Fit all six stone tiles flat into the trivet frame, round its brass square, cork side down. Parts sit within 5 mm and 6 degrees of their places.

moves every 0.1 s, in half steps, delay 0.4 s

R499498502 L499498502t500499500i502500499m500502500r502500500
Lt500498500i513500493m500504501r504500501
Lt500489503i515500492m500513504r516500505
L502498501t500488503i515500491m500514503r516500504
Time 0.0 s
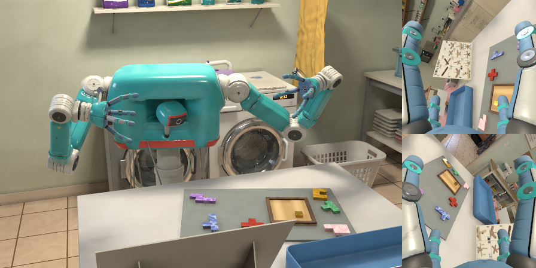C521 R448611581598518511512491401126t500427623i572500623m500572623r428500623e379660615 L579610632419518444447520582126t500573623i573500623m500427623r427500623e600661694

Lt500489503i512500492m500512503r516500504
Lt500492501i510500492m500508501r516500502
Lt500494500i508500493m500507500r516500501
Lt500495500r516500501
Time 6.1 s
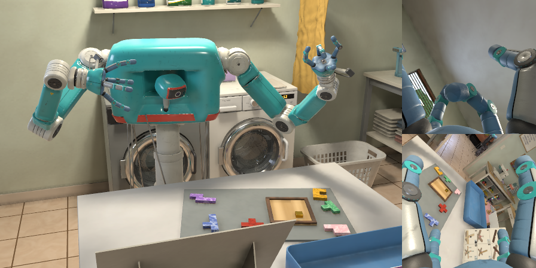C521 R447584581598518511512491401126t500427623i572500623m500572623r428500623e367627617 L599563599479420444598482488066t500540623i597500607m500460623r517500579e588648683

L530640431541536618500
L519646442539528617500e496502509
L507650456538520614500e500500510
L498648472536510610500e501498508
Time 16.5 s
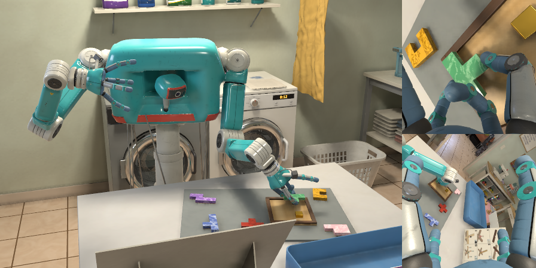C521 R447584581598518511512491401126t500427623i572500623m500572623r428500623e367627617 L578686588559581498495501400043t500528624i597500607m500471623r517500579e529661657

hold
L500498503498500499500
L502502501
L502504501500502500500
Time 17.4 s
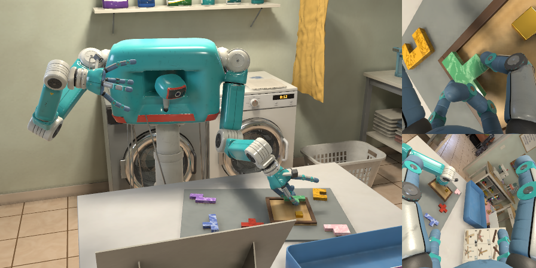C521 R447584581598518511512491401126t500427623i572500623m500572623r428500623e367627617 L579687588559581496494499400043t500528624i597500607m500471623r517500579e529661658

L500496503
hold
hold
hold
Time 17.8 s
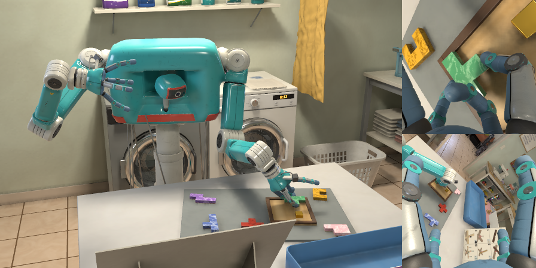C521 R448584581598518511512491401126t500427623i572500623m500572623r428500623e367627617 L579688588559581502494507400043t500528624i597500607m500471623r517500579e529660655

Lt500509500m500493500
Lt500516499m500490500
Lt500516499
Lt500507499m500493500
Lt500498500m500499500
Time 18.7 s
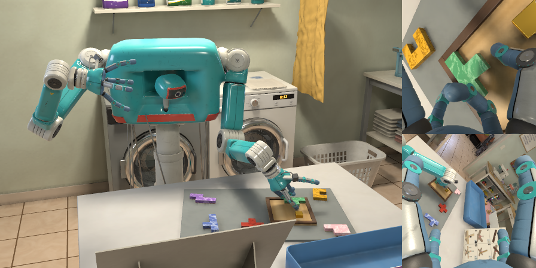C521 R447584581598518511512491401126t500427623i572500623m500572623r428500623e367627617 L579688588559581502494507400068t500543623i597500607m500462623r517500579e529660655

Lt500499500
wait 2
L500482500
L496466499
L477458491500506500500
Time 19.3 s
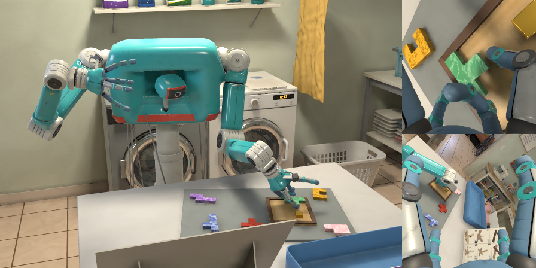C521 R447584581598518511512491401126t500427623i572500623m500572623r428500623e367627617 L579688588559581502494507400061t500537623i597500607m500463623r517500579e529660655

L454458482500516500500
L425464471497532500500e476498505
L404474463497546500500e487504518
L398484461497554500500e498508520
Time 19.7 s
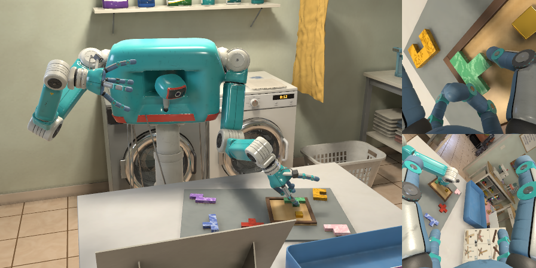C521 R448584581598518511512491401126t500427623i572500623m500572623r428500623e367627617 L577682587559581501492507401061t500537623i597500607m500463623r517500579e528660654

L402490461497556500500e494506518
L404494463499556502500e499504514
L404496463498558503500e503504510
L408500463498558503500e512504504
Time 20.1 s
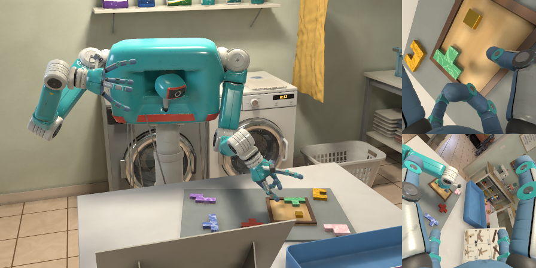C521 R447584581598518511512491401126t500427623i572500623m500572623r428500623e367627617 L558677579556581482462505408061t500537623i597500607m500463623r517500579e525660657

L413502464498556503500e514502498
L414504462498556503500e509500494
L411508463498556503500e504498491
L413512464498556503500e507496487
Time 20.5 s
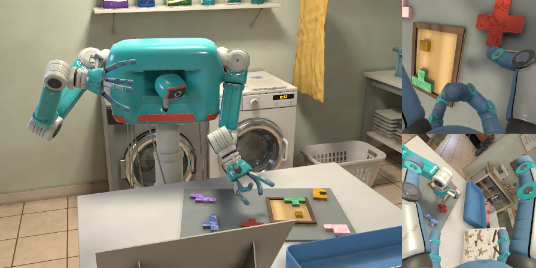C521 R447584581598518511512491401126t500427623i572500623m500572623r428500623e367627617 L536676570543580459427504432061t500537623i597500607m500463623r517500579e526661659

L417518465499554504500
L436524473499544504500
L454528482500532503500
L477518491499516502500
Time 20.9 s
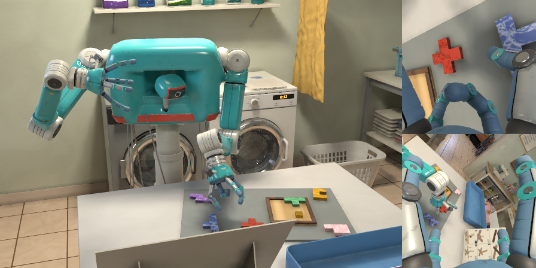C521 R447584581598518511512491401126t500427623i572500623m500572623r428500623e367627617 L516678562521580444405502468061t500537623i597500607m500463623r517500579e528660657

L492504497
hold
L500496503500500500500
hold
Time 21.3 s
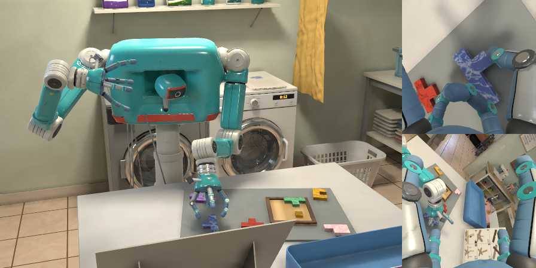C521 R447584581598518511512491401126t500427623i572500623m500572623r428500623e367627617 L505683557505580440400500492061t500537623i597500607m500463623r517500579e528660654

hold
L503508502
L505518504
L503522502
L500520503
L500514503500502500500
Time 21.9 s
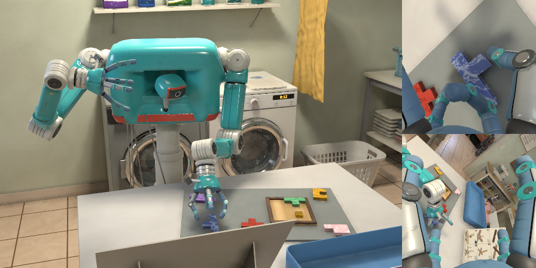C521 R447584581598518511512491401126t500427623i572500623m500572623r428500623e367627617 L505684557505580440400500492061t500537623i597500607m500463623r517500579e528660655

L500506503
hold
L499498502
hold
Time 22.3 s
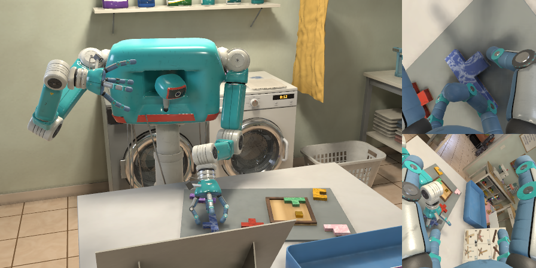C521 R447584581598518511512491401126t500427623i572500623m500572623r428500623e367627617 L506689557505580440400500492061t500537623i597500607m500463623r517500579e529660656

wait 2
Lt500491500m500509501
hold
Lt500493500m500508500
hold
Lt500498500
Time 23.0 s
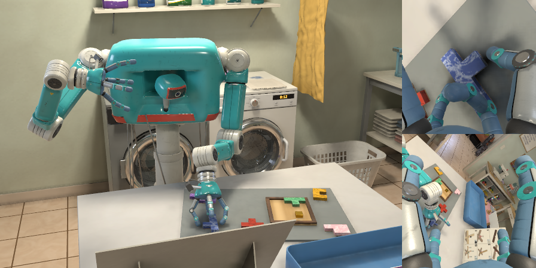C521 R447584581598518511512491401126t500427623i572500623m500572623r428500623e367627617 L506689558504580440400500493061t500537623i597500607m500463623r517500579e529660656

Lm500504499
Lt500497500m500505499
Lm500506499
Lt500497499m500507499
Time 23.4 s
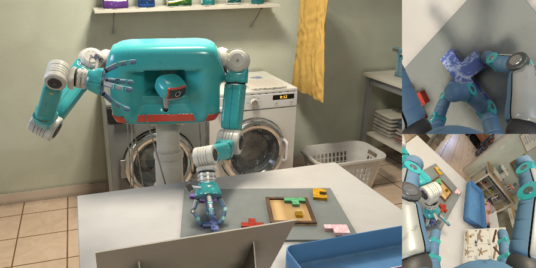C521 R447584581598518511512491401126t500427623i572500623m500572623r428500623e367627617 L506689557504580440400500493045t500529623i597500607m500470623r517500579e529660656

Lt500496498m500507498
Lm500507498
hold
L500496500
L500486500
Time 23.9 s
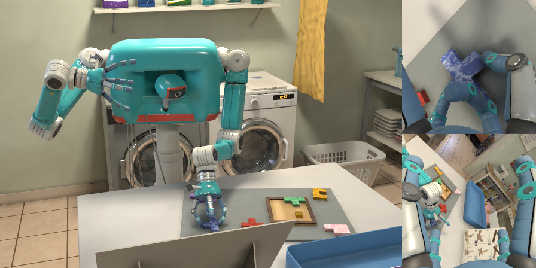C521 R447584581598518511512491401126t500427623i572500623m500572623r428500623e367627617 L506689557504580440400500493044t500529623i597500607m500472624r517500579e529660656

L503472502
L520458507e516500499
L543448512e529502501
L578450519500502500500e547506510
L604458526502504501500e563508518
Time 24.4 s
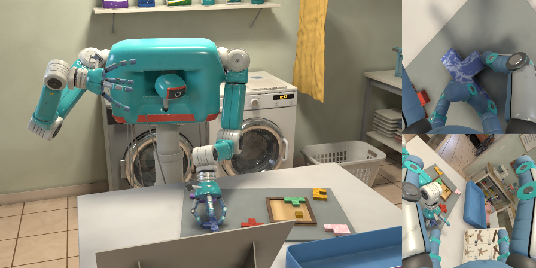C521 R447584581598518511512491401126t500427623i572500623m500572623r428500623e367627617 L506689557504580440400500493043t500529623i597500607m500472623r517500579e529660656

L618468528502504501500e571506524
L621476528502504501500e573502525
L624482530502506501500e576500528
L622488529503506502500e575496529
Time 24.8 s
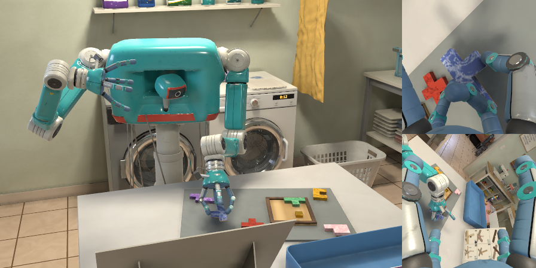C521 R447584581598518511512491401126t500427623i572500623m500572623r428500623e367627617 L518678560504580440400500494044t500529623i597500607m500472623r517500579e539661658

L622494529503506502500
L622496529502506501500
L623504532502504501500
L617512530502504501500
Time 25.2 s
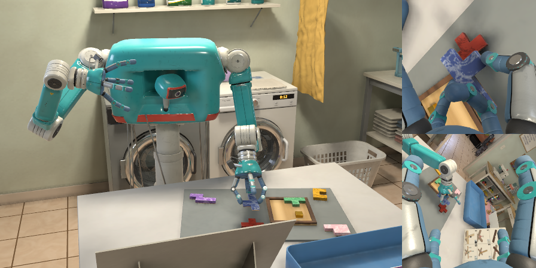C521 R447585581598518511512491401126t500427623i572500623m500572623r428500623e367627617 L544674566500581441400499498044t500529623i597500607m500472623r517500579e555661664

L594522524502504501500
L564528517
L530524509
L509518504
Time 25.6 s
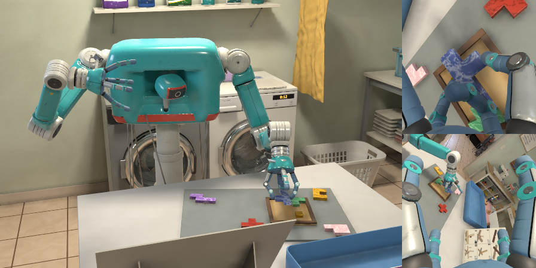C521 R448584581598518511512491401126t500427623i572500623m500572623r428500623e367627617 L571675573497582443400498502043t500529623i597500607m500472623r517500579e568658671

L500508500
L499502502
hold
L499496502500502500500
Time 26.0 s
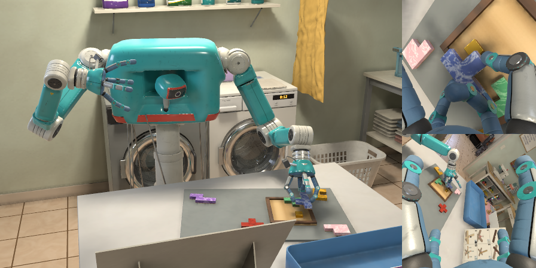C521 R448584581598518511512491401126t500427623i572500623m500572623r428500623e367627617 L582681575496582443400498504043t500529623i597500607m500472623r517500579e571658674

hold
hold
L499504502499500494500
L496508502499502492500
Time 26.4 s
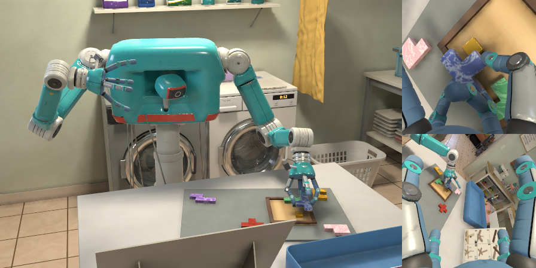C521 R447584581598518511512491401126t500427623i572500623m500572623r428500623e367627617 L582682575496582444400498504043t500529623i597500607m500472623r517500579e571658674

L496510502499502494500
L499506502
hold
hold
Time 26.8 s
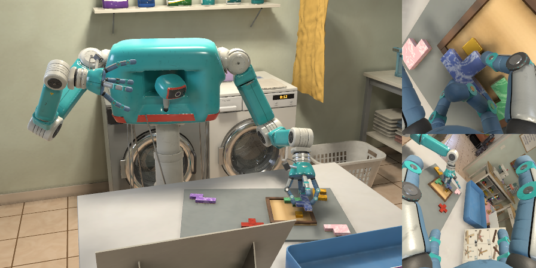C521 R448584581598518511512491401126t500427623i572500623m500572623r428500623e367627617 L582683575497582443400500505043t500529623i597500607m500472623r517500579e571658674

L500498503
hold
hold
hold
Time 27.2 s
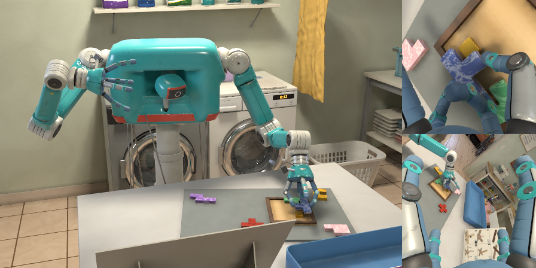C521 R447584581598518511512491401126t500427623i572500623m500572623r428500623e367627617 L582685575498582443400502505043t500529623i597500607m500472623r517500579e570658675

L500498500
L499500502
L499504502
L499506502
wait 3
L499500502500500503500
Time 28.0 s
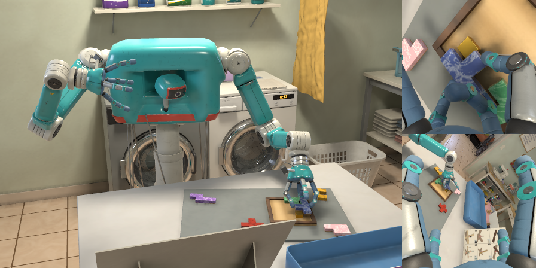C521 R447584581598518511512491401126t500427623i572500623m500572623r428500623e367627617 L582686575498582443400502505043t500529623i597500607m500472623r517500579e570658675

L498502503
L498502503500500497500
L499502502500500490500
L497502500501500486500
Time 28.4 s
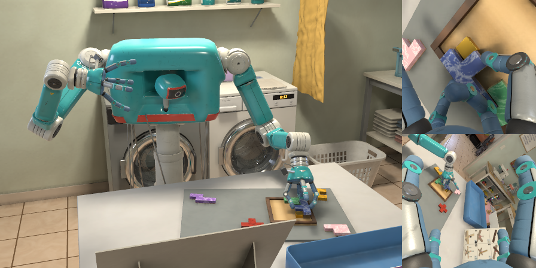C521 R447584581598518511512491401126t500427623i572500623m500572623r428500623e367627617 L582687575498582443400501505043t500529623i597500607m500472623r517500579e570658675

L497502500499500484500
L499500502498500489500
hold
hold
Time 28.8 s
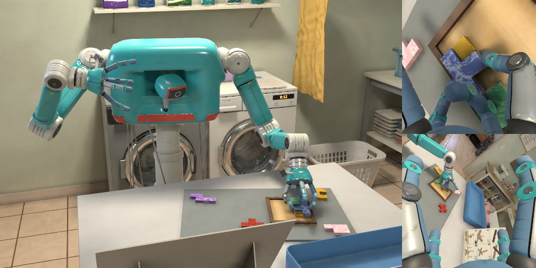C521 R447584581598518511512491401126t500427623i572500623m500572623r428500623e367627617 L581688575502583444400507505043t500529623i597500607m500472623r517500579e569659676

Lt500510500m500490500
Lt500522501m500485502
Lt500526501m500485502
Lt500527499m500485501
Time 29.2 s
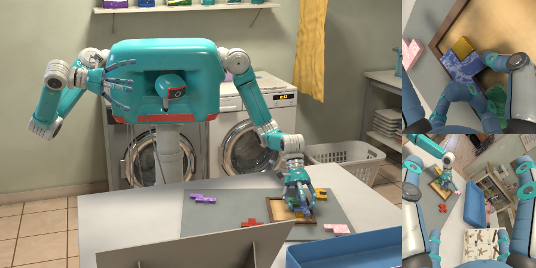C521 R447584581598518511512491401126t500427623i572500623m500572623r428500623e367627617 L581688575507582443401512505043t500529623i597500607m500472623r517500579e568659676

Lt500527496m500489499
Lt500524494
Lt500514496m500497499
Lt500495500
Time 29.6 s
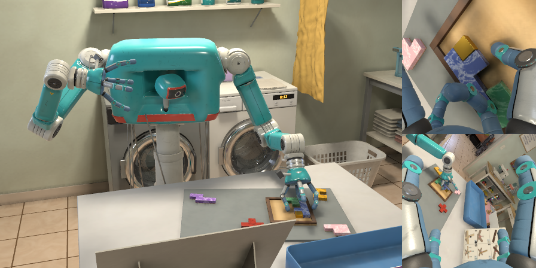C521 R447584581598518511512491401126t500427623i572500623m500572623r428500623e367627617 L582687575506582443401512505079t500550624i597500607m500457625r517500579e569659676

Lt500483503
Lt500472504
Lt500471501
Lt500472498
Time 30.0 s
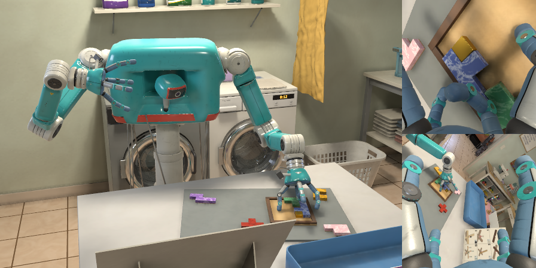C521 R447584581598518511512491401126t500427623i572500623m500572623r428500623e367627617 L581688575506582443401511505107t500570619i597500607m500450624r517500579e568659676

L503498500t500477497
L500482500t500498501m500499500
L498464499500500500500t500514502m500499499
L511458485499500502500t500521502e521486478
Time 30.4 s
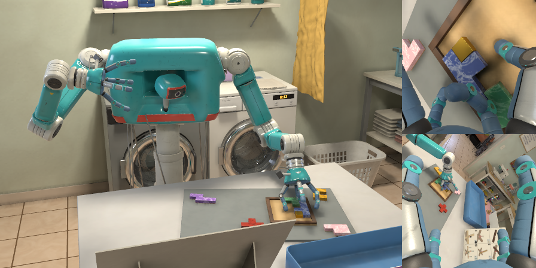C521 R447584581598518511512491401126t500427623i572500623m500572623r428500623e367627617 L581688576506582443401511505075t500538622i597500607m500451624r517500579e568659676

L529462467499500504500t500516501m500499499
L548472444500500507500
L562482428500500510500t500503500m500499500
L567494420500498510500
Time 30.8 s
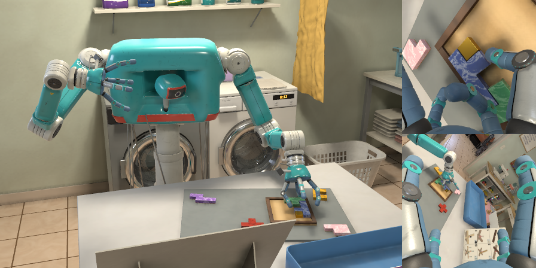C521 R447584581598518511512491401126t500427623i572500623m500572623r428500623e367627617 L582682574506582443401511505080t500543623i597500607m500450624r517500579e570658674

L566504422497498510500
L552516439499500509500
L535522461499500504500
L517516483
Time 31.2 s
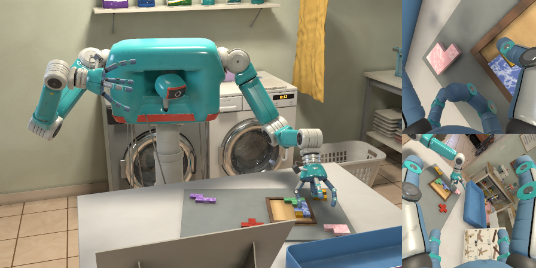C521 R447584581598518511512491401126t500427623i572500623m500572623r428500623e367627617 L592679562501582443400506505088t500551623i597500607m500449623r517500579e575653663

hold
L500498503500500500500
hold
hold
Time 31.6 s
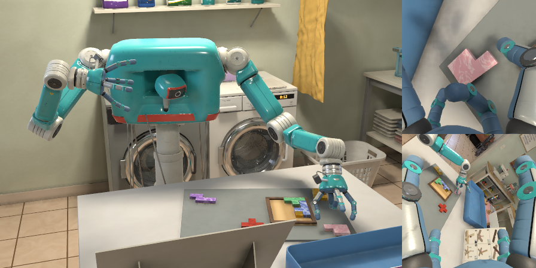C521 R447584581598518511512491401126t500427623i572500623m500572623r428500623e367627617 L602683549497582443400500505089t500551623i597500607m500449623r517500579e578644648

hold
L503510500
L504522498
L501526498
L499522502
L498514503
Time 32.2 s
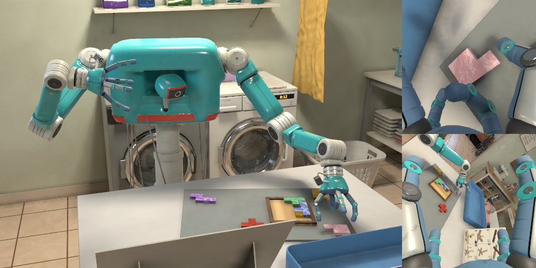C521 R447584581598518511512491401126t500427623i572500623m500572623r428500623e367627617 L602684549497582443400500505089t500551623i597500607m500449623r517500579e578644647

L499506502
hold
L500498500
hold
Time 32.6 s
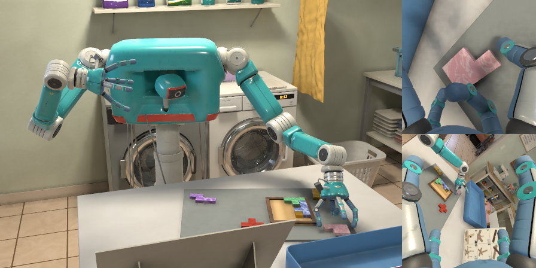C521 R447584581598518511512491401126t500427623i572500623m500572623r428500623e367627617 L603689549497582443400500505089t500551623i597500607m500449623r517500579e577644647

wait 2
Lt500489500m500511500
hold
Lm500510500
hold
Lt500498500
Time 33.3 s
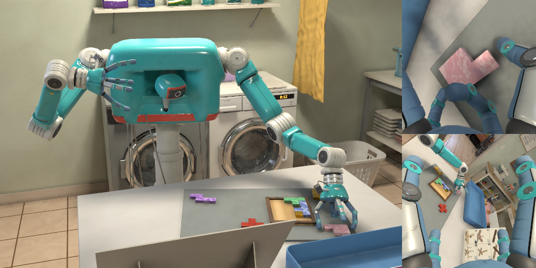C521 R447584581598518511512491401126t500427623i572500623m500572623r428500623e367627617 L603690549497582443400500505088t500551623i597500607m500449623r517500579e577644646

Lt500497500m500504500
Lt500496499m500505499
Lt500495499m500507499
Lt500494499m500508499
Lt500494499
Lm500509498
hold
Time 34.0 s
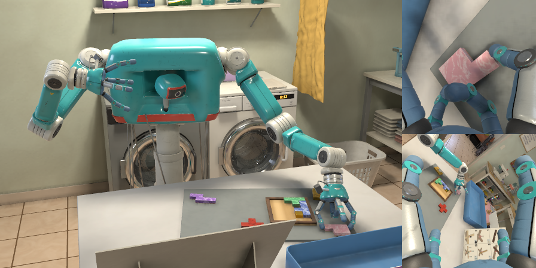C521 R447584581598518511512491401126t500427623i572500623m500572623r428500623e367627617 L603690549497582443400500505067t500540623i597500607m500459623r517500579e577644646

L499494502
L499484502
L498474503
L489458512499494502500
L474450526499484502500
L456456537498468499500
L446466545500454497500
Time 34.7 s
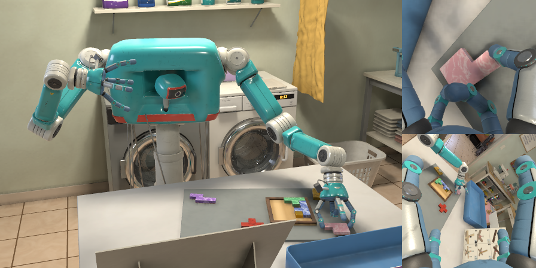C521 R448584581598518511512491401126t500427623i572500623m500572623r428500623e367627617 L602688549497582443400500505067t500540623i597500607m500460623r517500579e577644646

L444474546498448499500
L447480543498446499500
L447486543498446499500
L450488543498446499500
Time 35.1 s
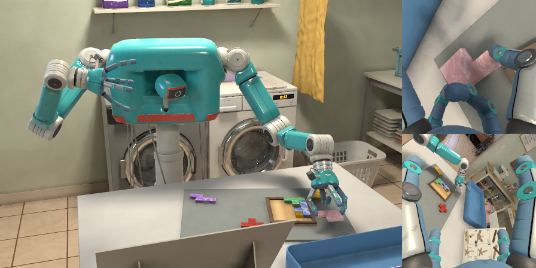C521 R448584581598518511512491401126t500427623i572500623m500572623r428500623e367627617 L594679556510582443401500483067t500540623i597500607m500460623r517500579e572652655

L451490541497446498500
L451492541498446496500
L452494539500446497500e437510499
L450496538500446497500e439506496
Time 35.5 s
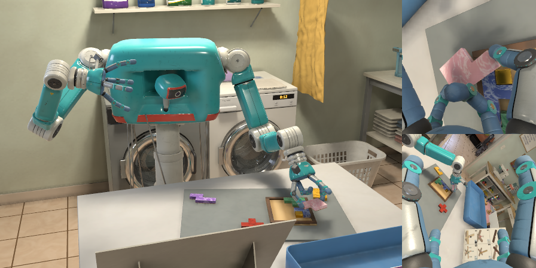C521 R448584581598518511512491401126t500427623i572500623m500572623r428500623e367627617 L585676565529581449413500450067t500540623i597500607m500460623r517500579e561658659

L452500539500446497500e439502493
L452502539498446496500e424500492
L453506538498446496500e415494491
L456510537500448497500
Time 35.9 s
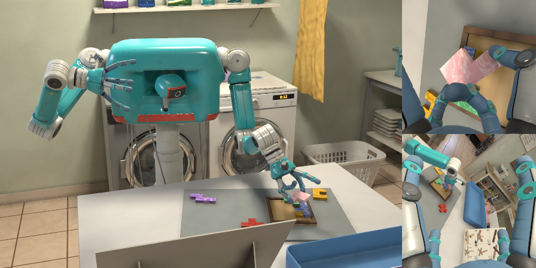C521 R448584581598518511512491401126t500427623i572500623m500572623r428500623e367627617 L574675575550580466445500417067t500540623i597500607m500460623r517500579e543662659

L465516531501458498500
L476522522501470498500e481496499
L486522512500482500500e499500502
L496518505500494500500
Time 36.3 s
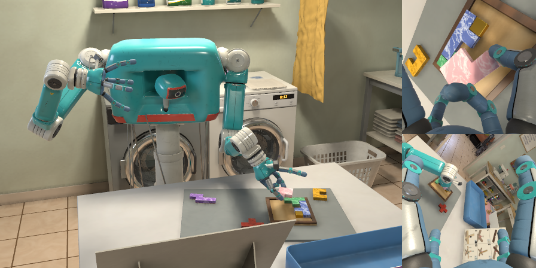C521 R447584581598518511512491401126t500427623i572500623m500572623r428500623e367627617 L564677583560579488482499402067t500540623i597500607m500460623r517500579e527661657

hold
hold
L499498502
hold
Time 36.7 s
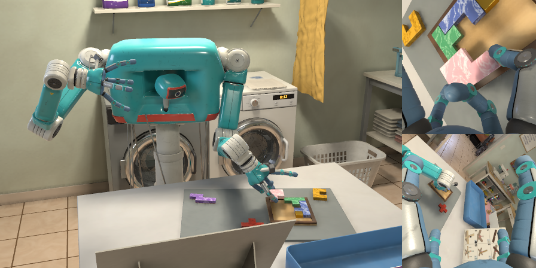C521 R447584581598518511512491401126t500427623i572500623m500572623r428500623e367627617 L561682586562579498497500400067t500540623i597500607m500460623r517500579e525660657

hold
hold
L503504500
L506510499497500500500
L504510501
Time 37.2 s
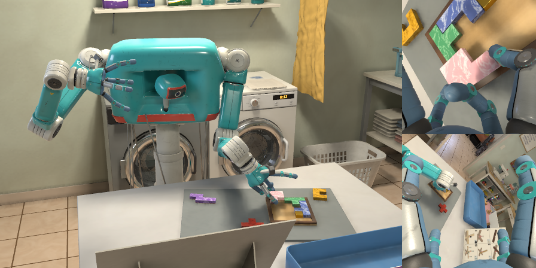C521 R447584581598518511512491401126t500427623i572500623m500572623r428500623e367627617 L561682587561579497496500400067t500540623i597500607m500460623r517500579e525660658

L502506501
L499504502
L499504502
L502504501
L502504501
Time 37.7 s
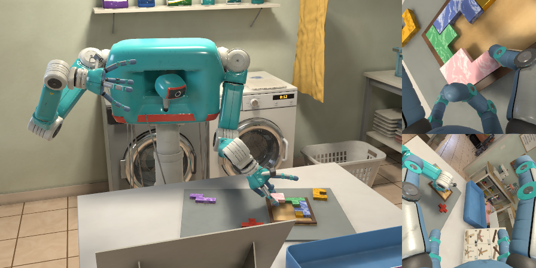C521 R448584581598518511512491401126t500427623i572500623m500572623r428500623e367627617 L561685586561579497496499400067t500540623i597500607m500460623r517500579e525661658

L502504501503500500500
L500504503506500499500
L500502500507500500500
L499500502508500499500
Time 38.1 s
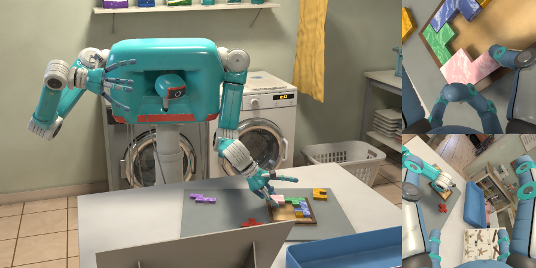C521 R447584581598518511512491401126t500427623i572500623m500572623r428500623e367627617 L562686586561579497496499400067t500540623i597500607m500460623r517500579e525661659

L499498502506500499500
hold
hold
Lt500515499m500487500
